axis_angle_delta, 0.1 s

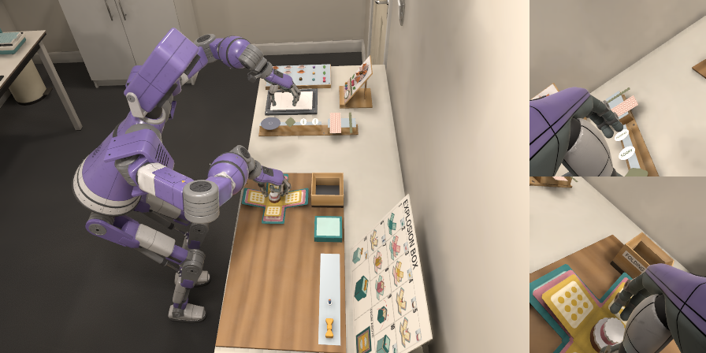R 486 -101 45, 0 0 -100, 99 13 0, 41, tips 15 19 125, 24 75 125, 6 75 125, -10 41 62. L 532 245 173, 0 0 -100, -100 0 0, 61, tips 14 -9 125, 24 -85 126, 6 -85 125, -10 -40 66. Base. Camera 597 -1232 1269, -8 70 -71, 100 2 -10

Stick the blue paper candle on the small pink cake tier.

right position: 0.1 -0.5 1.4; gripper: 4.2; thumb: 0.0 -0.1 0.0; index: 0.0 0.1 0.0; middle: 0.0 0.0 0.0; ring: 0.0 -0.1 0.3
left position: 0.0 0.0 0.0; gripper: 6.0; thumb: 0.0 0.0 0.0; index: 0.0 -0.1 0.0; middle: 0.0 0.0 0.0; ring: 0.0 0.0 0.0
base: 0.0 0.0 0.0
